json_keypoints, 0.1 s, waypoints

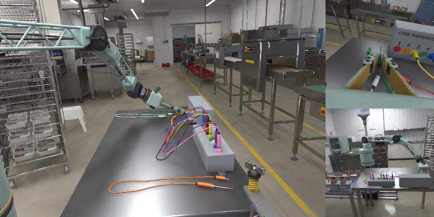R 965 -718 26, 9 -86 -50, -99 -10 0, 22. Base. Camera -520 -578 473, 96 -1 -27, -3 -100 -6
{"arm": {"points": [954.6, -614.0, 85.9, 985.9, -715.5, 26.3, 944.4, -719.7, 26.3]}, "base": [0.0, 0.0, 0.000]}

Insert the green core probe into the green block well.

{"arm": {"points": [954.4, -614.1, 86.1, 975.1, -716.6, 26.3, 955.2, -718.6, 26.3]}}
